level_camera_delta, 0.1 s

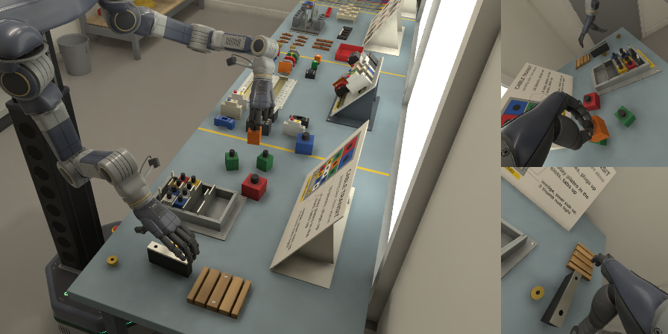R -169 863 734, -4 100 -8, 91 1 -41, 96, tips 15 -36 106, 21 130 107, 4 130 108, -12 131 105, -31 124 85. L 52 792 1186, 0 100 0, 4 0 100, 10, tips 15 -34 124, 24 -60 125, 6 -59 125, -10 -41 57, -22 -41 52. Base. Camera 960, 3 63 77, 100 -5 0

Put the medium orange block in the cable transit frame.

R500500500t500501501i500500500m500500500r500500500l500501499 L471500460500503500490t501490497i499505498m501504498r500500500l500500500 B500500500
